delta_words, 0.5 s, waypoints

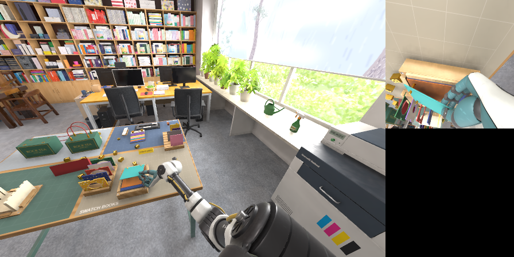R -295 624 482, -98 -5 22, -10 97 -23, 0, tips 15 37 125, 24 52 126, 6 52 125, -10 41 60, -22 40 55. Base. Head -46 32. Camera 712, 0 54 84, 100 0 0

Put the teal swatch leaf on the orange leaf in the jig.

R right 40 up 20 near 20 tipaway 0 open 14t500494500i500509500m500509500r500498503l500500503 B500500500 E501500
